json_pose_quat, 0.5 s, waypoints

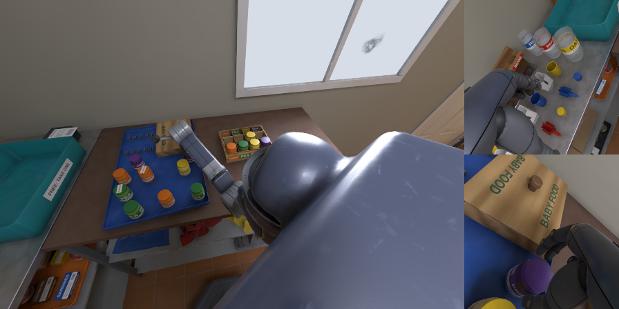R 574 -413 76, 0 0 -100, 72 -70 0, 57, tips 15 11 125, 24 82 125, 6 83 125, -10 41 66, -22 39 60. L 429 356 346, 0 0 -100, -99 -15 0, 96, tips 15 12 123, 21 -106 124, 4 -106 125, -13 -107 122, -28 -104 102. Base. Head -56 47. Camera 78 -65 662, 38 -56 -73, -83 -56 0
{"right": {"position": [0.574, -0.413, 0.076], "rotation": [0.002, 0.921, 0.389, 0.000], "gripper": 0.057, "thumb": [0.015, 0.011, 0.125], "index": [0.024, 0.082, 0.125], "middle": [0.006, 0.083, 0.125], "ring": [-0.010, 0.041, 0.066], "little": [-0.022, 0.039, 0.060]}, "left": {"position": [0.429, 0.356, 0.346], "rotation": [0.001, 0.757, -0.653, 0.000], "gripper": 0.096, "thumb": [0.015, 0.012, 0.123], "index": [0.021, -0.106, 0.124], "middle": [0.004, -0.106, 0.125], "ring": [-0.013, -0.107, 0.122], "little": [-0.028, -0.104, 0.102]}, "base": [0.000, 0.000, 0.000], "head": [-0.975, 0.824]}

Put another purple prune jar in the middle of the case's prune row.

{"right": {"position": [0.573, -0.413, 0.075], "gripper": 0.042, "thumb": [0.015, 0.018, 0.125], "index": [0.024, 0.074, 0.126], "middle": [0.006, 0.074, 0.125], "little": [-0.022, 0.040, 0.059]}, "left": {"position": [0.429, 0.355, 0.346], "rotation": [0.001, 0.756, -0.655, 0.000]}}
